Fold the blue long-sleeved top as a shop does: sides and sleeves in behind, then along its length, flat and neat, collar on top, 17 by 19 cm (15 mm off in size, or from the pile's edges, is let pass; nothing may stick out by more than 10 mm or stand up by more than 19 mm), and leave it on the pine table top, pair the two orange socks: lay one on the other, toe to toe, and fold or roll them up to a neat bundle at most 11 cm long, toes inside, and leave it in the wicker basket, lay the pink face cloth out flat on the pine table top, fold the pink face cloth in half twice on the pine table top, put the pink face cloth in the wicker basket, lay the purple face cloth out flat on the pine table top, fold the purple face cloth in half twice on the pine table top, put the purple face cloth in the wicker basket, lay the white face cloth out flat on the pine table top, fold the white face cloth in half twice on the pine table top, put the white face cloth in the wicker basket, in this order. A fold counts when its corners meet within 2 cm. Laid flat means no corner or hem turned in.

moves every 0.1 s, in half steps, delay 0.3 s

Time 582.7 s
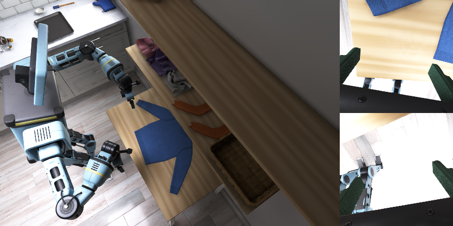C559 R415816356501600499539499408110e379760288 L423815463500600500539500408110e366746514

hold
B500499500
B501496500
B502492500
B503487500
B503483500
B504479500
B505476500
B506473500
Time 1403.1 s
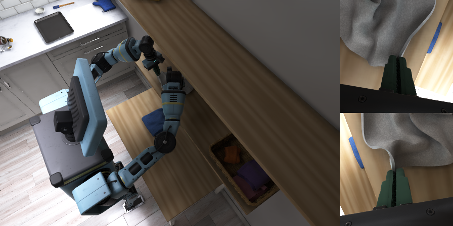C559 R497756437501596529589485544003e486727348 L474756472524596487421512440003e392739482

hold
hold
R487490482502498499500 L485490489500502497500
R474482464 L470482480
R470476455502498499500 L464476474502502496500e469492512
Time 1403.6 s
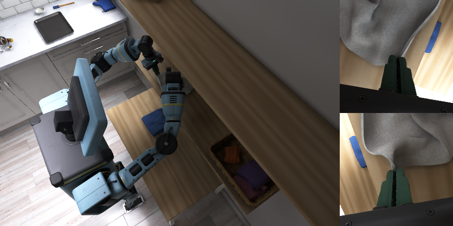C559 R496755436502596529589485544003e487727348 L474755472524596487421512440003e392739482

R471478457500496500500 L464478472502502496500e465484513
R472478458500496500500 L464480474500502497500e465480513
R471482457500498500500 L464482474499504498500e468486511
R471480457500498500500 L464478472
R468476456 L464476467499502498500
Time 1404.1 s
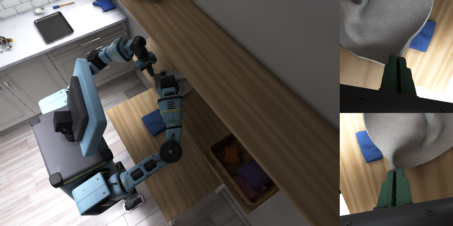C559 R490750426502595531587483546003e492726339 L465750465527596489420516442003e385737485

R467478455498498501500 L463478463499502498500
R466476453498496501500e510484466 L462476461e479480505
R466474453501496502500 L463474460498502501500e477468502
R466476453 L464476457498504501500e483474500
R467478452498498501500 L467478455
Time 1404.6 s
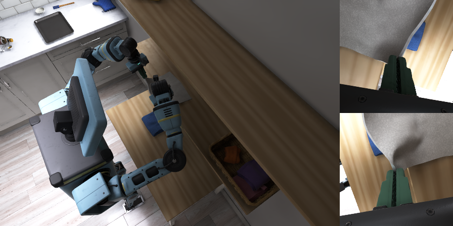C559 R481744414502595531587483547003e495725330 L455744456529595487419517444003e379734487

R470486452497496502500 L467486455498502501500
R473490450500496503500 L470490452497502502500
R477496445501498504500 L473494450495502504500
R480500438499498508500 L479500444492502503500
R484504435498498511500 L484502437491502504500
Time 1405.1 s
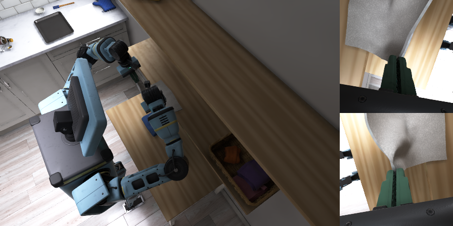C559 R472738401500595531585484550003e497721321 L445739444528595486418516445003e375728487

R488506432501498512500 L488506432489504505500
R490508428501498512500 L491508430489502505500
R494508428498498511500 L495508429491502504500
R498508430498498511500 L498508432491502504500e531490488
R502514434497498510500e500522433 L500514436492502506500e532492486
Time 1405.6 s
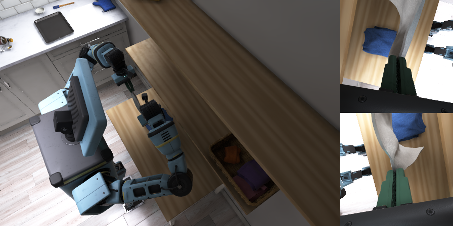C559 R467739385492595532586490551003e501725307 L441739429525595479416510446003e378727486

R505520439499498508500e496522434 L504520440494502505500e535500484
R508526440499498508500 L508528440492502503500e535506484
R510538439499498508500 L509538441494502505500
R510544439499498508500 L511544440494502505500
R511548440498498507500 L512548442494500505500e545532480
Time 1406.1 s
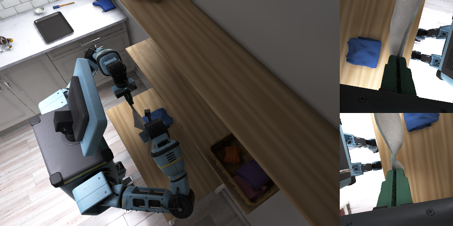C559 R467743365483593531585499552003e502731289 L440743409520594471415501447003e387725482

R510552443498498507500 L510552443494500505500
R512554445499498508500 L512554445492502503500
R511554447499498508500 L510554446492502503500
R509550449498500507500 L507550448494502505500
R506548451498500507500 L506548451495502504500
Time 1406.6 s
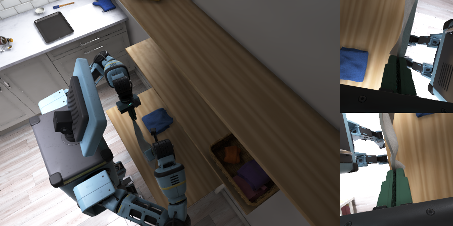C559 R470755349476593530585505553003e496741267 L443755394515593466415495448003e399732476

R505544452 L506546454497500502500
R503544453500498503500 L504546458497500502500
R503544456498498504500 L502544459
R504544458498500504500 L502544459497500502500
R504544458 L502544459
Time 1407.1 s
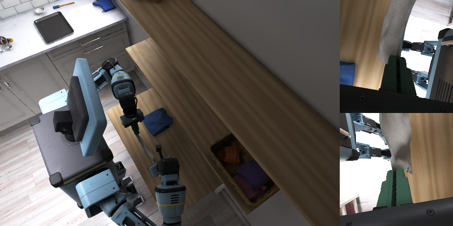C559 R473770334470591528583511554003e485746248 L446770379511591461414489449003e409740470

R502544462500500503500 L502544462497502502500
R500544463498500504500 L500544463e519520479
R501544464498498504500 L500544466497500502500
R501540467 L499540468
R500524480 L499526481
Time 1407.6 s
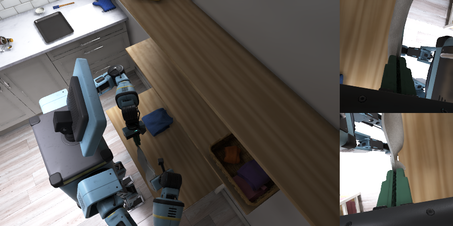C559 R473781324467590527583514554003e472744235 L446781369509591458414486450003e416747463

hold
hold
hold
R500500500
hold
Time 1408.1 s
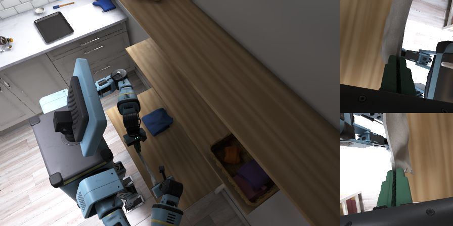C559 R473789317465590526582516555003e466741230 L446789362508590457415484451003e419751459

hold
hold
hold
R500500500500500503500
hold
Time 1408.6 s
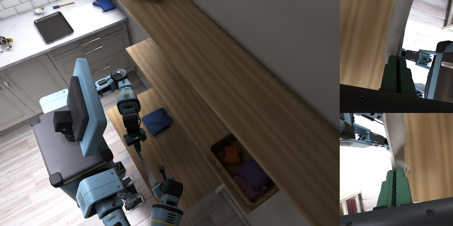C559 R473789317465590526582516555003e466741230 L446789362508590457415484451003e419751459

R500500500500500500500
hold
hold
hold
hold
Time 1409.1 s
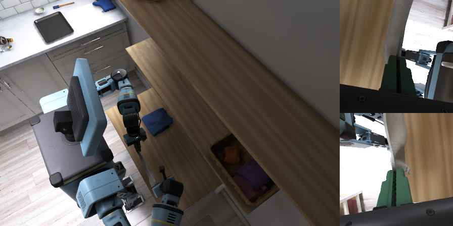C559 R473789317465590526582516555003e466741231 L446789363508590457415484451003e419751459

hold
hold
hold
hold
hold
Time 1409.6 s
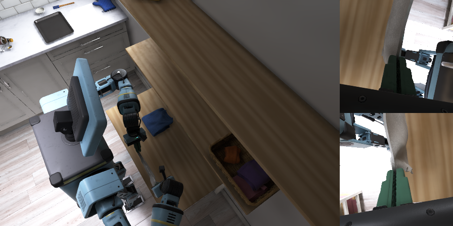C559 R473789317465590526582516555003e466741230 L446789363508590457415484451003e419751459

hold
hold
hold
hold
hold
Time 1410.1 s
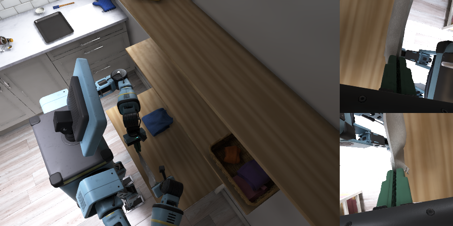C559 R473789317465590526582516555003e466741230 L446789363508590457415484451003e419751459

hold
hold
hold
hold
hold
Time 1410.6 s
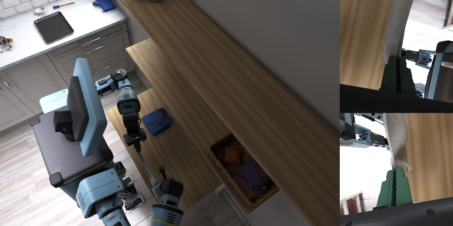C559 R473789317465590526582516555003e466741230 L446789363508590457415484451003e419751459

hold
hold
hold
hold
hold
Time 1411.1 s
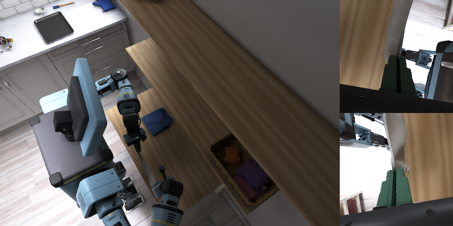C559 R473789317465590526582516555003e466741230 L446789362508590457415484451003e419751459

hold
hold
hold
hold
hold
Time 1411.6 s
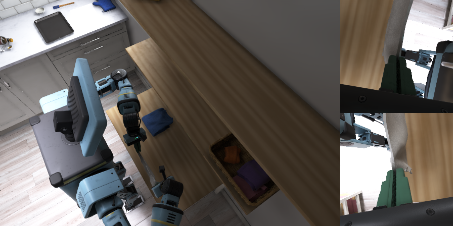C559 R473789317465590526582516555003e466741230 L446789363508590457415484451003e419751459

hold
hold
hold
hold
hold
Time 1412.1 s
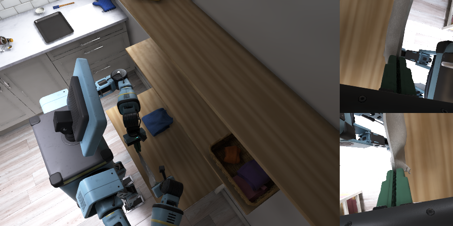C559 R473789317465590526582516555003e466741230 L446789363508590457415484451003e419751459

hold
hold
hold
hold
R500504500 L503502500
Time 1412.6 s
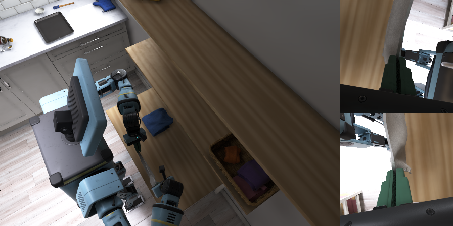C559 R473789317465590526582516555003e466741230 L446789363508590457415484451003e419751459

R504520502 L505518504
R508534504 L506536505
R513536508 L511536509
R520528510 L518528511
R525518514 L525520517
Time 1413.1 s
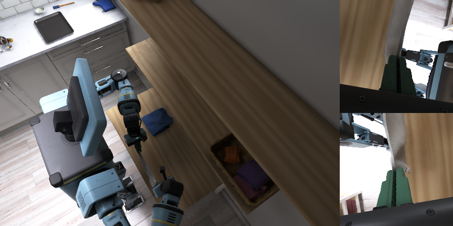C559 R474792317465590526582516555003e466741231 L447792363508590457415484451003e419752460

R531510519502502499500 L530512520
R536508523 L535508521500500497500
R539510523502500499500 L539508523
R539518523503500498500 L540516525500500497500
R539528523 L538526525502498496500
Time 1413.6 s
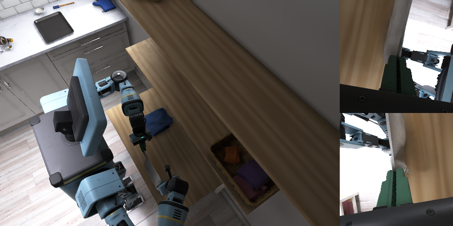C559 R481798321465590527582516554003e471745234 L453798367508590457415484450003e417756461

R538536525503502498500 L536536523501498494500
R536540523505502496500e520514520 L536540523
R535544521505502496500 L534546522499498496500e494518502
R534544520505502496500 L533546521500498493500
R531546519505502496500 L533546521
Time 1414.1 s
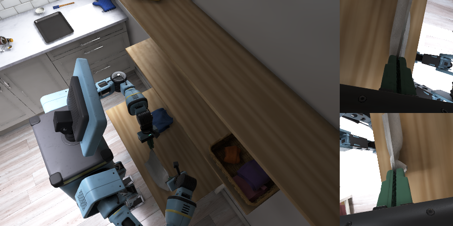C559 R491805328467589530583513554003e478752241 L464805374512590458414488450003e415759462

R531550519 L530550520499500496500
R534548520504500499500 L531548519
R531546519506502498500 L533546521499498496500
R531548519505502496500 L531548519501498494500
R531548519 L530548520501498494500
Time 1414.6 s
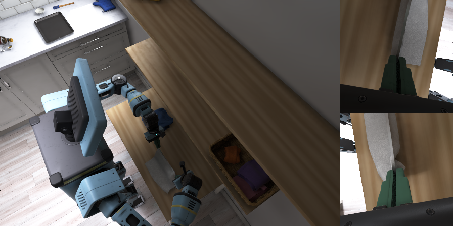C559 R500818334468589533584509554003e483757247 L473818380516589457414491449003e413766462

R533548521503502498500 L531548519
R533548521502502496500 L533548521500500497500
R533548518502500496500 L533546521502500496500
R534544520502500496500 L533544521
R535542521502502496500 L534542520502498496500
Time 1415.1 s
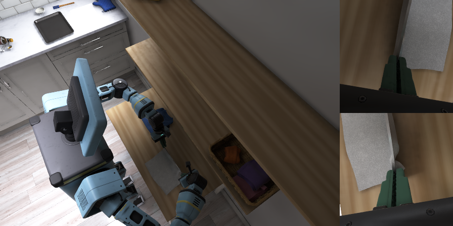C559 R509831339470588537584506553003e486765254 L482832385520588457415494448003e413773459

R535542521 L535540521
R534538520500502497500 L534538522e512508479
R535534521502502496500 L534534522503500498500
R536530523501500494500 L536530523
R535526521499500496500 L535526521503498498500
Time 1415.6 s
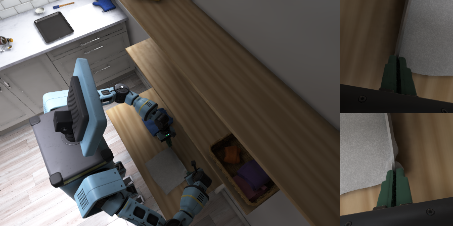C559 R519843345473588539585503553003e489772264 L491844391523588459415497448003e414778454

R534522520499502496500 L533522521504498499500
R531520519498502497500 L531520519504500499500
R529518519498500497500 L530516518503500500500
R523514515498500497500 L525512517503500500500
R516506508 L514508509
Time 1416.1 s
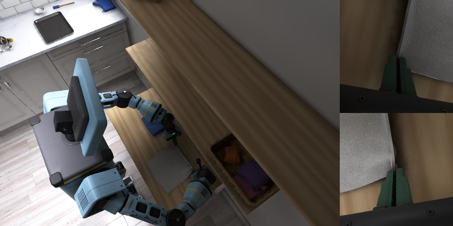C559 R528851351476589539585500552003e492778275 L501851397524589461415500447003e418780446

hold
R500500500
hold
hold
hold
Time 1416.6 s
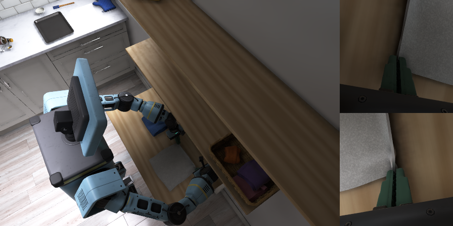C559 R533853353477590537585500552003e493780282 L505854399524590463415500447003e421781440

R500502500
L501500502
hold
hold
hold
R506500501499500498500 L501502504501500502500
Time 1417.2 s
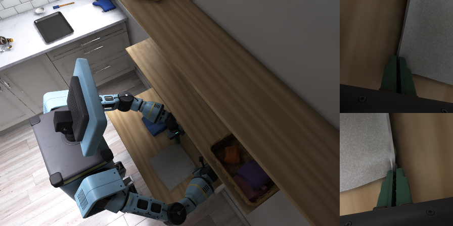C559 R533854353477590537585500552003e493780282 L505854400524590463415500447003e421781440

R510502503496500498510 L502502506504500502506
R511502505497500500506e508492514 L505500506504500502500
R511500505499500498504 L508500507501500502508
R511498505 L509500506
R509500506499500498509 L509498506502500499508
R509500506 L509498506503500500500
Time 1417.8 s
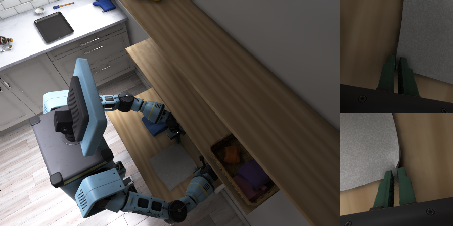C559 R534854354477591536585500552009e494779284 L506854401522591464415500447008e422780439

R506500505500500500508 L509500506501500502508
R508498504 L508500504
R507498502499500498500 L505498504
R504494502 L504494505
R502492503500500500500 L502490503
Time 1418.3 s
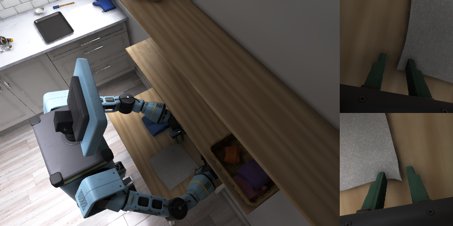C559 R537854355478591536585500552032e495779287 L509854403522591465415500447032e424780436

R503486500501500502500 L502486503
R503482500 L501482502499500498500
R502478499501500502500 L500478503
R500476500 L500476503
R502484499
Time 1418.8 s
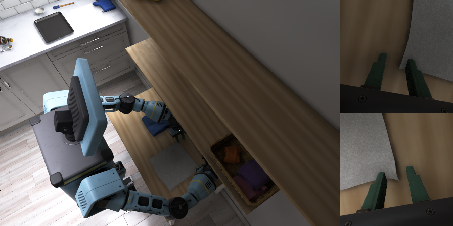C559 R538851356478591536585500552032e495778287 L509851403522591465415500447032e425779436

L500496500
L499500498
hold
hold
hold
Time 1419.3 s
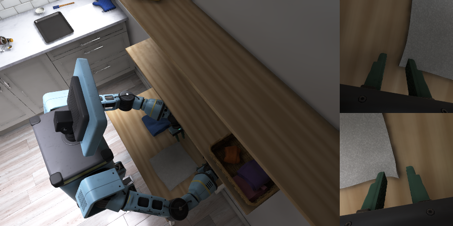C559 R538847356478591536585500552032e496776286 L509847404522591464415500447032e424777439

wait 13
R492514503495498496500 L492514493504498502500
R486526505490496493500 L485526486509496506500
R484530505487494492500 L487530485510494507500
R491524501487496492500 L491524491512494506500
R494522502490498493500 L494522495510498507500
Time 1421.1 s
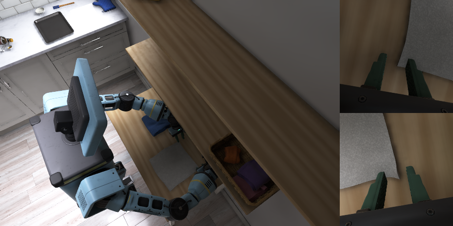C559 R537849356479592533585500553032e495777286 L508849403521592467415500447032e424777439

R497518502491500494500 L496518495509500506500
R497516500491500494500 L499516498508500504500
R500512500494500495500 L499512498508500504500
R500508500496500498500 L499508498505500504500
hold
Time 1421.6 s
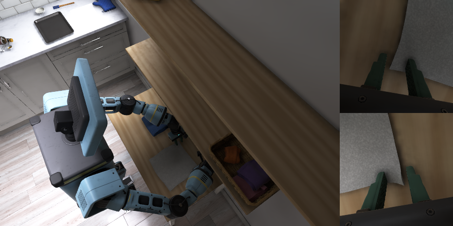C559 R535855357484596524583500555032e495778289 L506855400517595475417500444032e426779433

hold
R499504498500500500495 L497506500500500500496
R498504497500500500491 L496506498500500500491
R496502498 L496506498
R496504498500500500495 L497506500500500500496
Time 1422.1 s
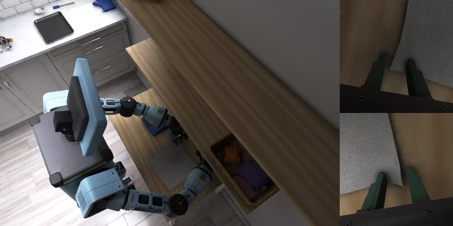C559 R535857357486597520583500555032e495778290 L506856400515597479417500444031e427778429

R495504496 L496506498
R496504495500500500496 L497506500500500500496
R496504495 L494506499e499496506
R498504497500500500496 L494506499502500499495
R495504496
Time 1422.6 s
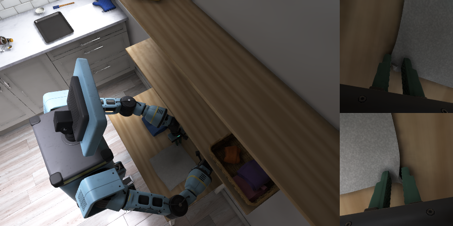C559 R534857356486597520583500555015e495778289 L505856399514597478417500444015e427778430

R495504496500500500497 L496506498500500500497
R495504496 L495506496
L495506496
R495504496 L493506498
hold
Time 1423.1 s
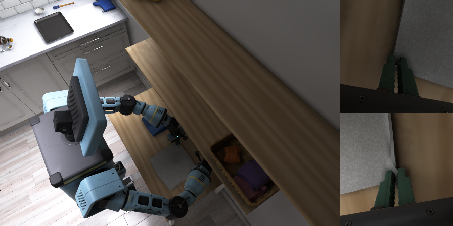C559 R533857356487597520583500555007e495778288 L504856399515597479417501444007e426778432

hold
R498504497 L497506500
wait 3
R498498497503500498500 L497500500500500497500
R498490497506500495500 L494494499502500493500
R496484495505500494500 L494488499504500492495
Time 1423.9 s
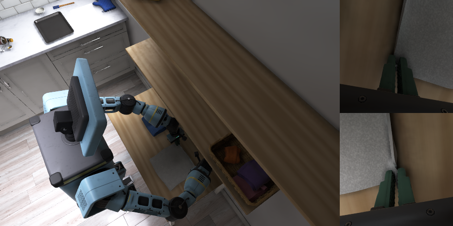C559 R532857355487597520583500555007e495778287 L504856398515597479417501444005e426778433

R495482496507500492495 L495482496503500490500
R492482496509500491500 L494482495503500490500
R492484493509500491500 L492484496505500489500
R492482493509500491500 L491484494506500488500
R491484494509500491500e495484466 L490484493505500489500
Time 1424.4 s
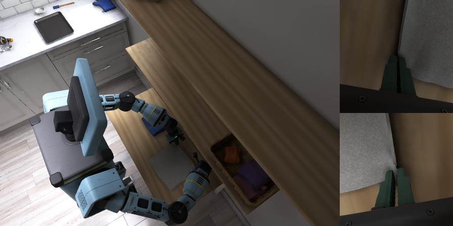C559 R531854355491596525583493555005e494777281 L503853398521596481417507444002e424776439

R492490496506500495500 L492490496502500493500
hold
hold
hold
hold
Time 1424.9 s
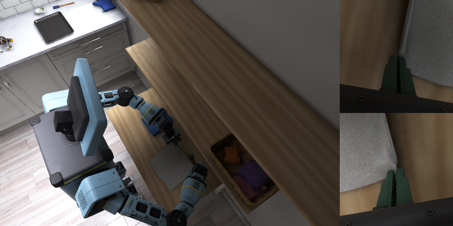C559 R529849353499595532582483554003e493774272 L500849396530594485418517445002e422774445

hold
L499502498
hold
L497502500
hold
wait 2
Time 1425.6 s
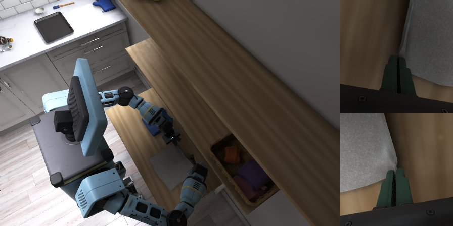C559 R529849353498595532582483554003e493774272 L500849396530594485418517445002e422774445

R492492493504500492500 L492490493502500493500
R483480487508500487500 L483480487507502485500e494482522
R477474485509500486500 L477476485508502484500
R474476484509500486500 L475476483507500485500
R471478484509500486500 L474476484508500487500
R471472484509500489500 L471472484509500486500
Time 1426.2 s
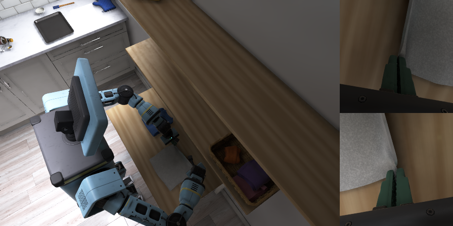C559 R528847352503594535581477554003e491772268 L498847395535593487419523446002e421772448

R469474481509500489500 L470474482508500487500
R466476480509500489500 L467478479508500487500
R463482480507500490500 L466484480507500490500
R463488480506498491500 L463488480507500492500
R462492478504498495500 L462492478505500494500e502500499
